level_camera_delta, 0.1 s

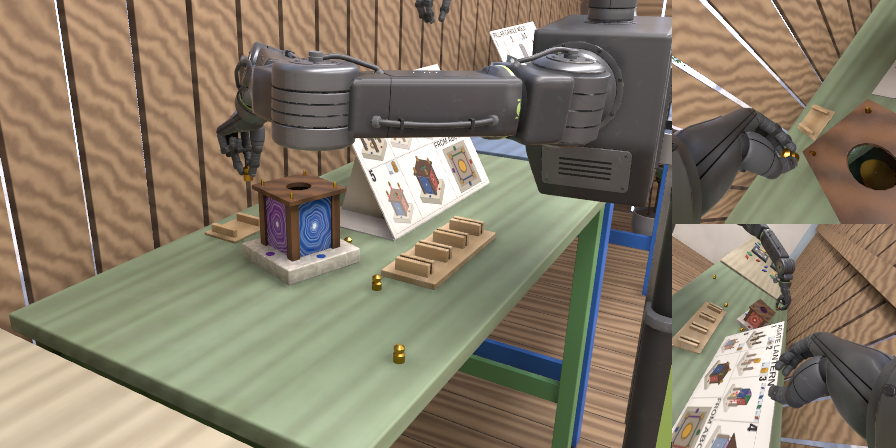R 201 119 1460, 0 100 0, -81 0 -59, 21, tips 12 23 104, 20 56 105, 6 56 105, -8 33 55, -18 33 50. L -150 333 1113, -1 100 0, 61 0 -79, 5, tips 13 -29 104, 21 -46 105, 5 -49 105, -8 -35 48, -18 -34 44. Base. Camera 502, 0 36 93, 100 1 0

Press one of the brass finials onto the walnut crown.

R500500500500500500501t500500500r500500500l500500500 L520495511500500499495t501487496i498505498m500507497r499499499l500499499 B500500500
